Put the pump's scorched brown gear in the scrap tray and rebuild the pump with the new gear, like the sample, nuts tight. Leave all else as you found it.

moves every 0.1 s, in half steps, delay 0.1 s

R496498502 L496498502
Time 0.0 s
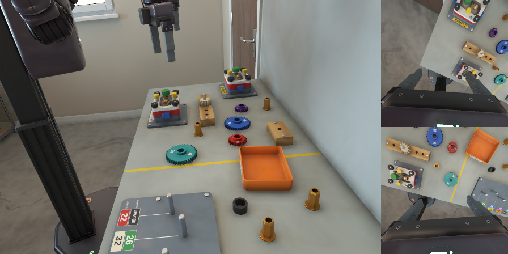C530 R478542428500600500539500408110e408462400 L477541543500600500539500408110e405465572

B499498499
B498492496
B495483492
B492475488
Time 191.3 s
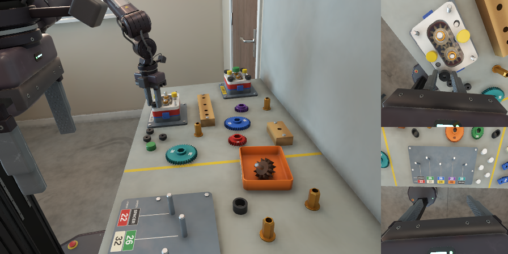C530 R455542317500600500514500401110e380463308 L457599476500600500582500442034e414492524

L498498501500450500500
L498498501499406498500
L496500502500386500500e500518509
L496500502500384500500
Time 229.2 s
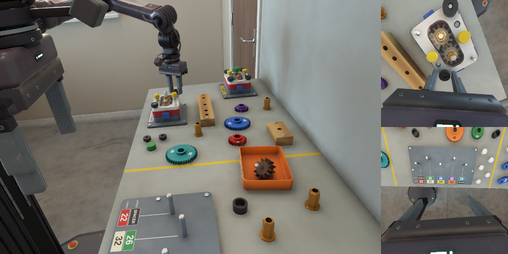C530 R455542318500600500514500401110e380462307 L476599504500600500407500537034e411505531

L498498501500382500500e504502498
L496500502500382500500e502500499
L498498501500382500500e502502499
L497498499500382500500e506498494
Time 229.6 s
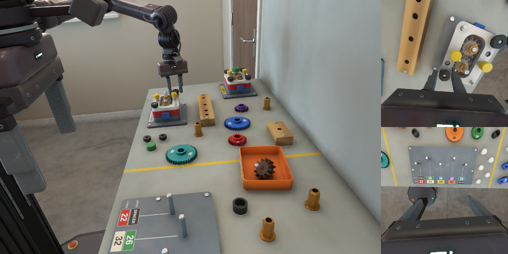C530 R455542318500600500514500401110e380462307 L476599504500600500413500450034e411506531

L498498501500384500500
L498498501500384500500e502502499
L496500502500390500483e502500499
L497498499500432500500
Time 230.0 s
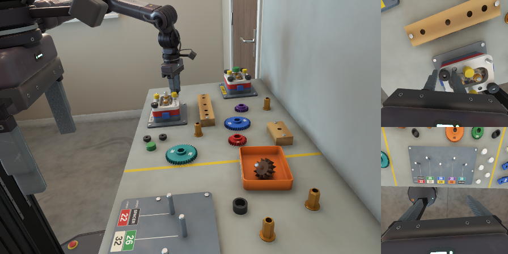C530 R455542318500600500514500401110e380462307 L476599504500600500484500401034e411506531

hold
L498500501
L498500501499500498500
hold
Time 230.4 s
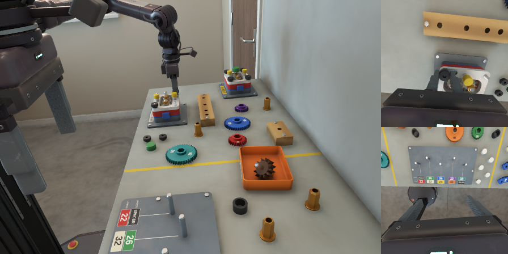C530 R455542318500600500514500401110e380462307 L476599504500600500503500400026e411506531

L498500501500508500500
L498500501500550500500
L498500501500594500500e505482493
L498500501500614500500
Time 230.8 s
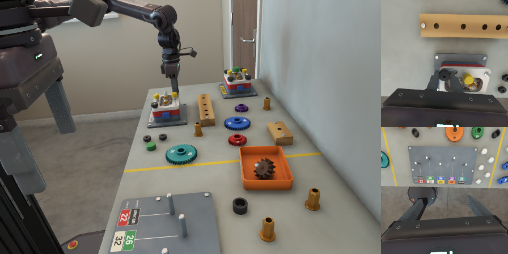C530 R455542318500600500514500401110e380462307 L476599504500600500477500403026e411504531

L498500501500618500500
L498500501500618500500e508480489
L498500501500616500500
L498500501500616500500
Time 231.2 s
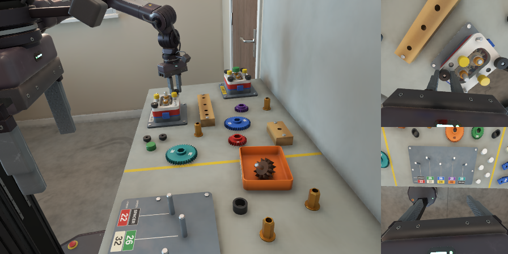C530 R455542318500600500514500401110e380462307 L476599504500600500410500457026e412500529

L498500501500618500500e504496495
L498500501500618500500e504506498
L498500501500618500500
L498500501500618500500e504502498
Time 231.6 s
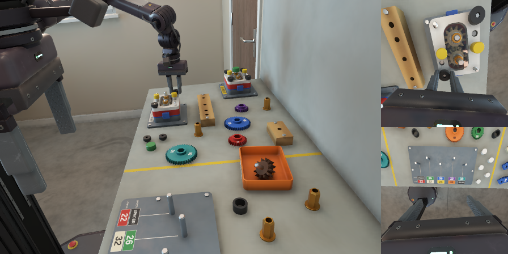C530 R455542318500600500514500401110e380462307 L476599504500600500410500543026e412499529

L498500501500616500500
L498500501500618500500e506500494
L498500501500618500500
L498500501500618500500e502502499
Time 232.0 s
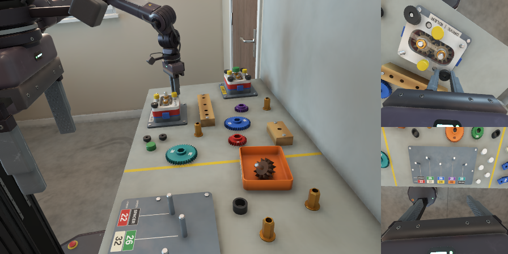C530 R455542317500600500514500401110e380462307 L476599504500600500478500598026e413499529

L498500501500618500500e501508502
L498500501500618500500e501508502
L498500501500618500500
L498500501500618500500e504496495
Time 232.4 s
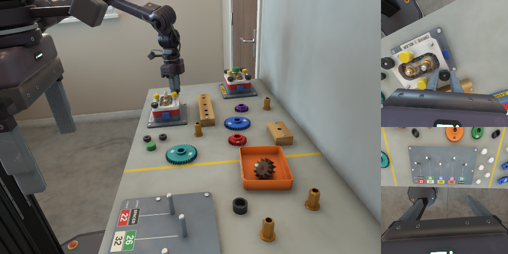C530 R455542318500600500514500401110e380462307 L476599504500600500571500570026e412499529

L498500501500618500500e502502499
L498500501500618500500
L498500501500610500510
L498500501500566500508
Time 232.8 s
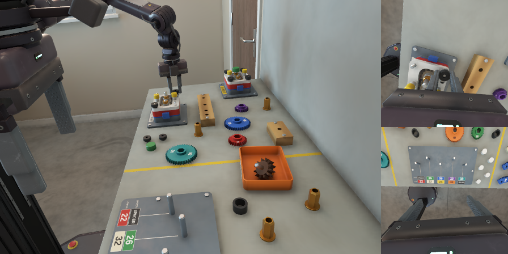C530 R455542318500600500514500401110e380462307 L476599504500600500600500500026e413498528

L498500501500522500500
hold
hold
hold
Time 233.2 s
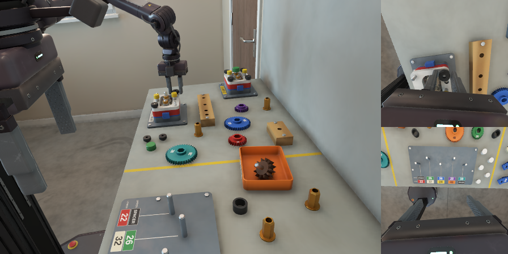C530 R455542318500600500514500401110e380462307 L476599504500600500598500481034e413497528

hold
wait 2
L498498501500450500500
L498498501499400498500
L496500502499384498500
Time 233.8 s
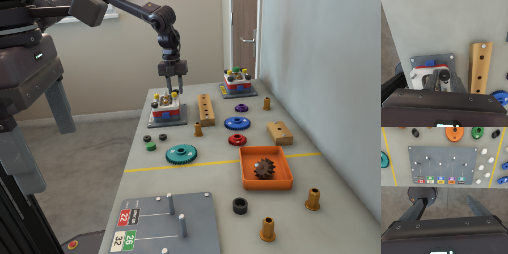C530 R455542317500600500514500401110e380462307 L476599504500600500598500518034e412500529

L496500502500384500500e503514501
L498500501500384500500
L497498499500382500500
L496500500500382500500
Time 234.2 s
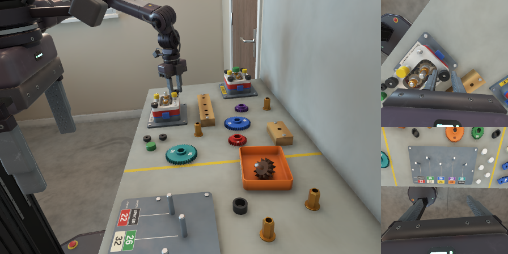C530 R455542318500600500514500401110e380462307 L476599504500600500557500582034e412503531

L498500501500382500500
L498498501500384500500e504506498
L498498501500384500500e506496494
L497498499500382500500
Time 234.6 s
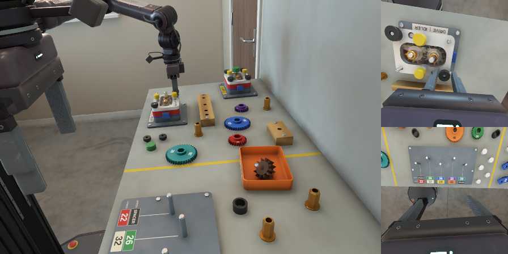C530 R455542318500600500514500401110e380462307 L476599504500600500461500592034e411505531

L497498499500382500500e506498494
L498500501500382500500
L500498500502384499500e506496494
L496500500500382500500
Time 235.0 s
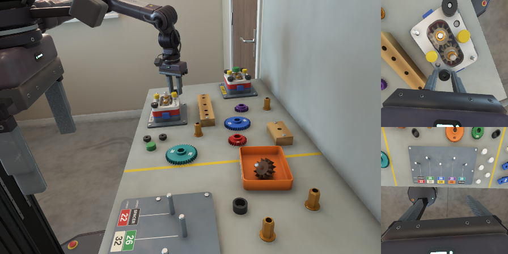C530 R455542318500600500514500401110e380462307 L476599504500600500407500537034e412505531

L497498499499382498500e502504499
L498500501500382500500e504494495
L498498501500382500500
L497498499500382500500e502500499
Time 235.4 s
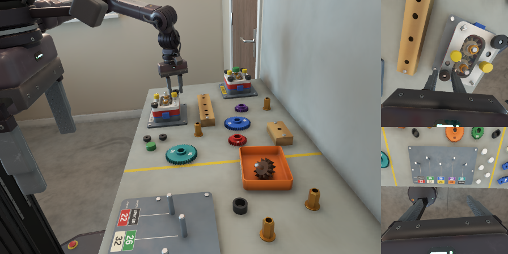C530 R455542318500600500514500401110e380462307 L476599504500600500413500450034e411506531

L498500501500384500500
L498498501500384500500e502502499
L496500502500382500500e504494495
L498498501500382500500
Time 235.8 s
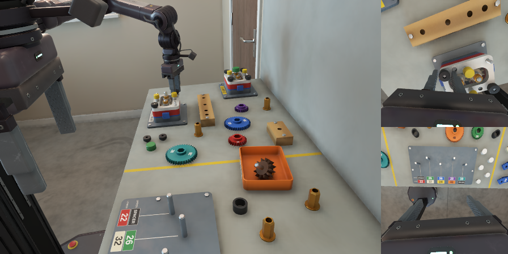C530 R455542318500600500514500401110e380462307 L476599504500600500485500401034e411505531

L497498499500392500483
L497500499500432500500
L498498501499476498500
hold
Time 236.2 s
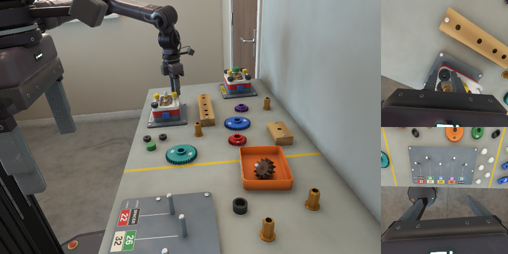C530 R455542318500600500514500401110e380462307 L476599504500600500547500412027e411508532

hold
hold
L497498499500508500500
L497500499500550500500e504490495
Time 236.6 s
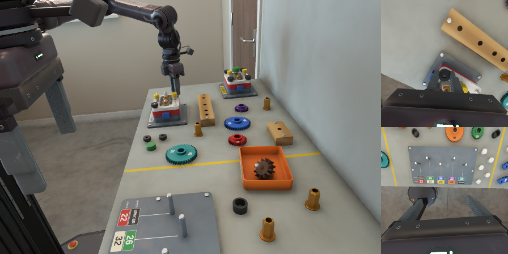C530 R455542318500600500514500401110e380462307 L476599504500600500546500411026e411508532

L497500499500596500500
L496500500500614500500
L496500502500616500500e505480493
L496500502500618500500
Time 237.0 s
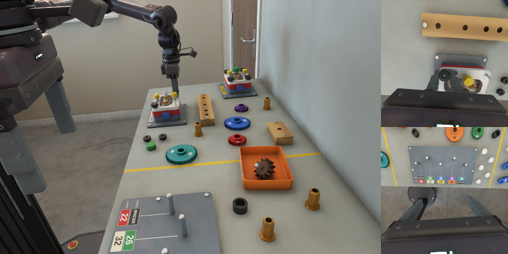C530 R455542318500600500514500401110e380462307 L476599504500600500478500402026e411504531

L496500502500618500500
L496500502500616500500e508480489
L496500502500618500500
L496500502500618500500e507492492
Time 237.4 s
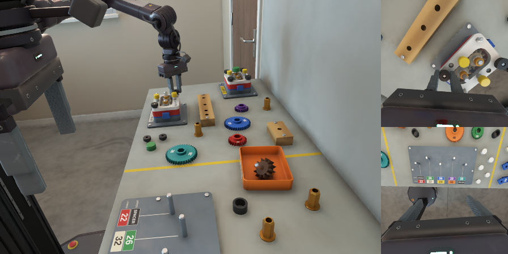C530 R455542317500600500514500401110e380462307 L476599504500600500410500457026e412500529

L498500501500616500500
L498500501500618500500e504504498
L498500501502618499500
L499500503502618499500e504502498
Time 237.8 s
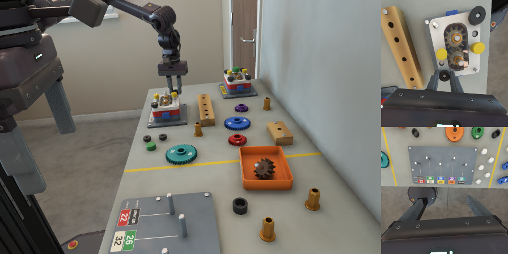C530 R455542318500600500514500401110e380462307 L476599504500600500410500544026e412499529

L499500503500618500500
L499500503500618500500e502502499
L499500503500616500500
L498500501500616500500e504504498
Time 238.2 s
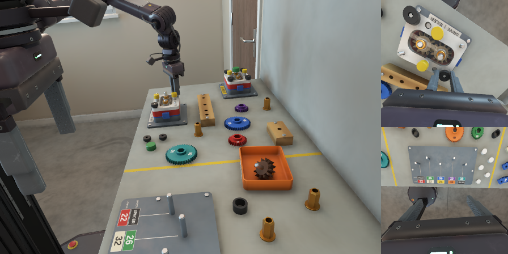C530 R455542317500600500514500401110e380462307 L476599504500600500478500598026e412499529

L498500501500618500500
L498500501500618500500e502504499
L498500501500618500500
L498500501500618500500e504504498
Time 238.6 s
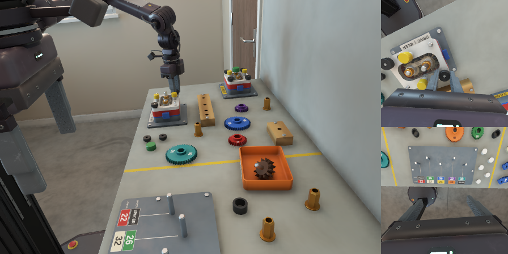C530 R455542318500600500514500401110e380462307 L476599504500600500563500578026e412499529

L498500501500618500500
L498500501500616500500
L498500501500610500510
L498500501500568500508
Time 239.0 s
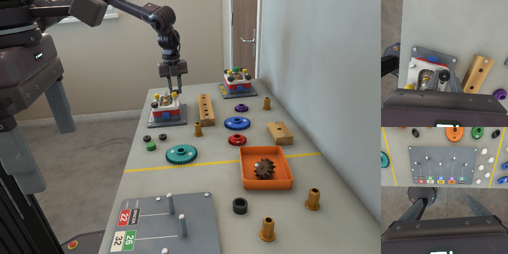C530 R455542318500600500514500401110e380462307 L476599504500600500600500501026e413497528

L497500499500524500500
hold
hold
L498498501
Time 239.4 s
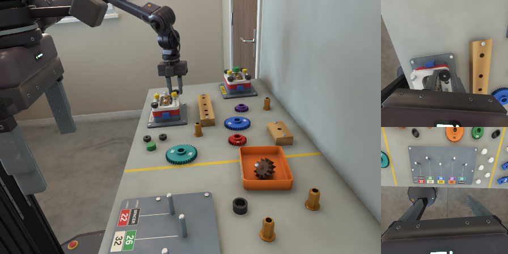C530 R455542318500600500514500401110e380462307 L476599504500600500598500480034e413497528

hold
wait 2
L498498501500450500500
L498498501500400500500
L498500501500384500500
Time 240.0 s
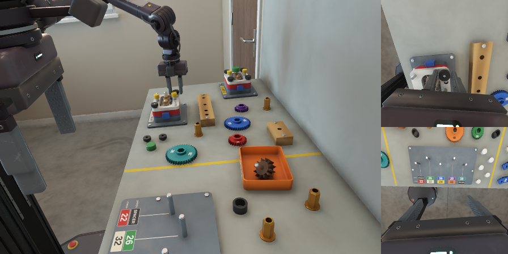C530 R455542317500600500514500401110e380462307 L476599504500600500598500517034e412499529

L496500502500382500500
L496500500500382500500
L497500499502384499500e503514501
L498498501502382499500
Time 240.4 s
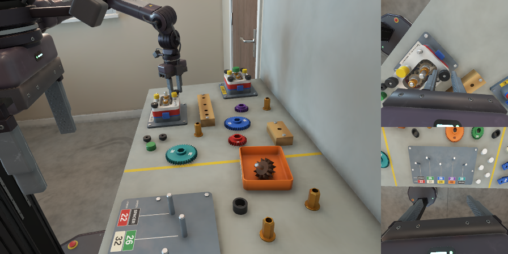C530 R455542318500600500514500401110e380462307 L476599504500600500557500582034e412504530

L498498501499382498500
L498500501499384498500
L498500501500384500500e506498494
L497498499500382500500
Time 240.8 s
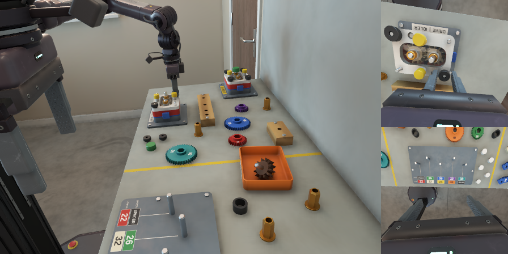C530 R455542318500600500514500401110e380462307 L476599504500600500472500596034e411506531

L497496499500382500500e504496495
L496500500500382500500
L498498501500382500500e506496494
L498500501500384500500
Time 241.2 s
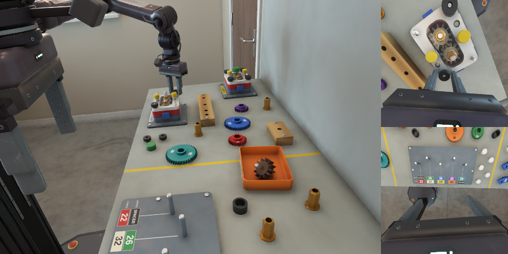C530 R455542318500600500514500401110e380462307 L476599504499600500404499526034e411506531

L500498500500384500500e504504498
L498500501500382500500e502498499
L498498501500382500500
L497498499500384500500e504496495
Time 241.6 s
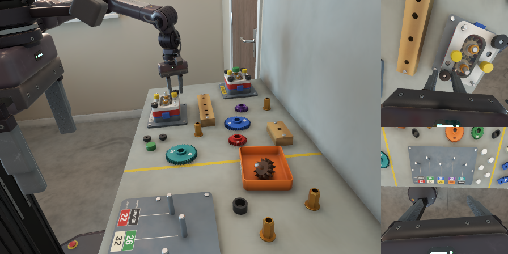C530 R455542318500600500514500401110e380462307 L476599504500600500413500451034e411506531

L496500500500382500500
L497498499500384500500e502504499
L498500501500384500500e504494495
L498498501500382500500
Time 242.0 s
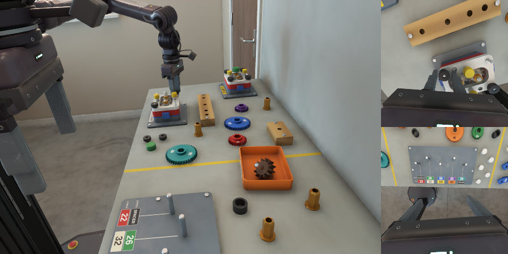C530 R455542318500600500514500401110e380462307 L476599504500600500495500400034e411506531

L497498499500390500476
L498500501500432500500
hold
hold
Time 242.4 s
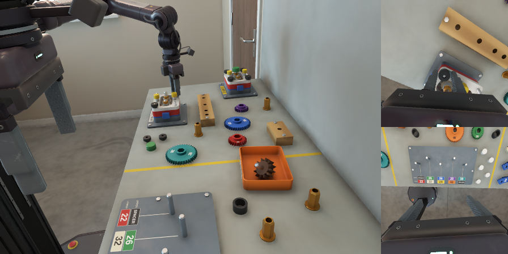C530 R455542318500600500514500401110e380462307 L476599504500600500546500411033e411508531

L496498500500500500500
hold
L496498500500508500500
L496498500500550500500e504488495
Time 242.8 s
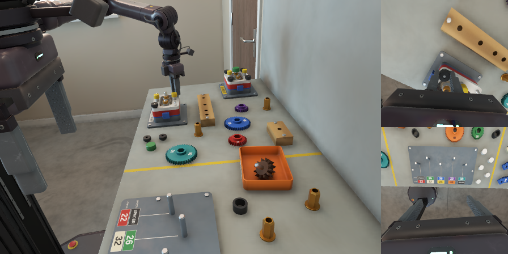C530 R455542318500600500514500401110e380462307 L476599504500600500546500411025e411508532

L496498500500594500500
L496498500500614500500
L496498500500618500500e505480493
L496498500500620500500
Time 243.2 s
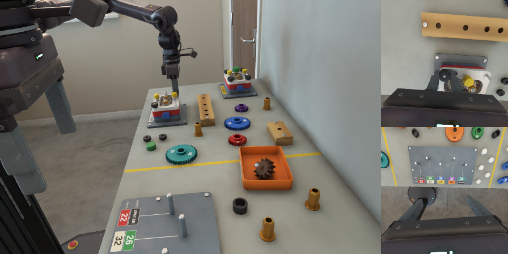C530 R455542317500600500514500401110e380462307 L476599504500600500478500402025e412504531

L496498502500620500500
L496498502500618500500e506478490
L496498502500618500500
L496498502500618500500e507492492
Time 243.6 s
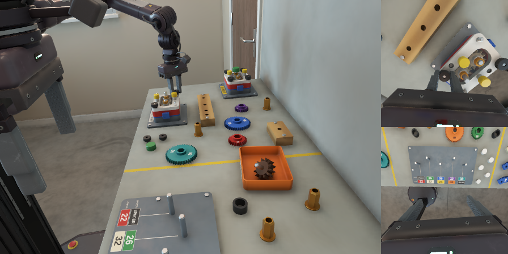C530 R455542317500600500514500401110e380462307 L476599504500600500405500468025e412500529

L496498502500618500500
L497498504500616500500e504504498
L497498504501616502500
L499498503501618502500e508500494
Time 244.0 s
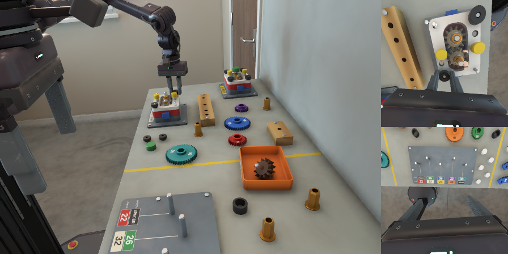C530 R455542317500600500514500401110e380462307 L476599504500600500410500544025e412500529

L499498503501618502500
L499498503502618499500e504504498
L499498503502618499500
L499498503502618499500e508502494
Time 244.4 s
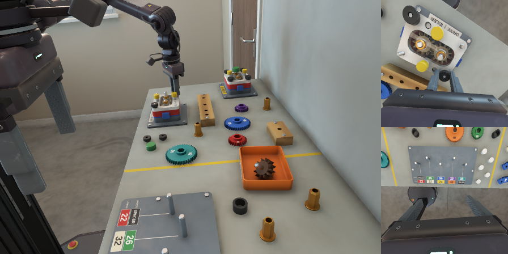C530 R455542318500600500514500401110e380462307 L476599504500600500478500598025e412500529

L499498503502618499500
L500498500502618499500e505504497
L500498500502618499500
L500498500502618499500e502502499
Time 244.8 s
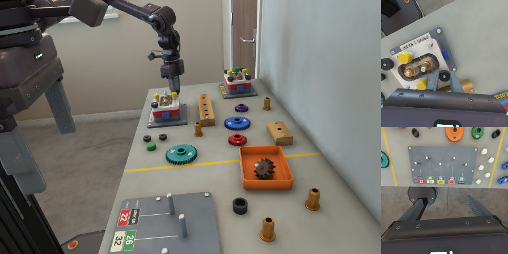C530 R455542318500600500514500401110e380462307 L476600504500600500562500578025e412499529

L498498501502620499500
L498498501500620500500e502502499
L498500501500614500500
L498500501500572500500
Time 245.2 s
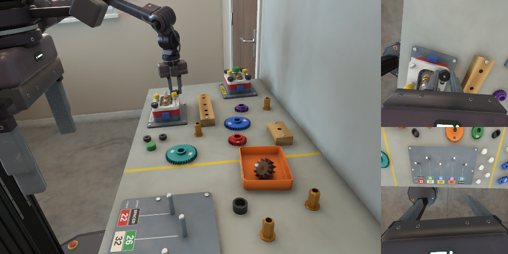C530 R455542317500600500514500401110e380462307 L476600504500600500600500492026e412500529

L497498499500528500500
hold
hold
L497498499500504500511
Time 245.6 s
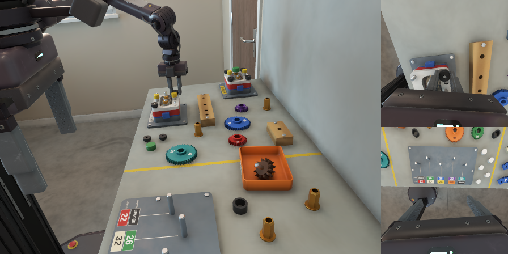C530 R455542318500600500514500401110e380462307 L476600504500600500598500482025e412499529

hold
hold
hold
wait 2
L498496501
